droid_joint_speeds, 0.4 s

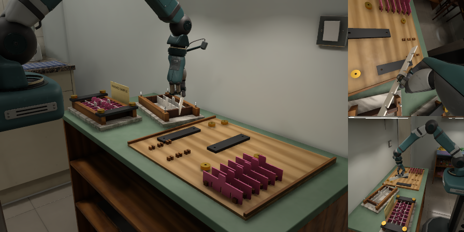R joints 0 39 95 55 145, 580 2 969, 36 34 -87, -75 -45 -48, 0, tips 36 57 115, 20 44 118, 5 40 110. Torso joints 703. Base. Camera -95 -826 1254, 58 74 -33, 78 -62 -1

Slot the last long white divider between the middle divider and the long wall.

[-0.45, 0.25, -0.47, 0.24, -0.19, 1.00, 0.000, 0.000, 0.000, 0.000, 0.000, 0.000, 0.000, 0.000, 0.000, 0.000, 0.000, 0.000, 0.000]
